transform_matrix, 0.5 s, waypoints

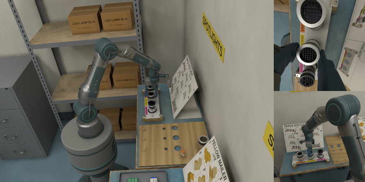R 487 228 91, 0 0 -100, 97 -23 0, 59. Base. Camera 389 -1159 1183, -2 80 -60, 99 -5 -10
matrix: 0.227 0.974 -0.003 0.487 0.974 -0.227 0.003 0.228 0.002 -0.004 -1.000 0.091; gripper: 0.059
base: 0.000 0.000 0.000

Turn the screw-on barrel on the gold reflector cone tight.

matrix: 0.224 0.975 -0.005 0.487 0.975 -0.224 -0.002 0.227 -0.003 -0.005 -1.000 0.091; gripper: 0.074
base: 0.000 -0.001 0.000
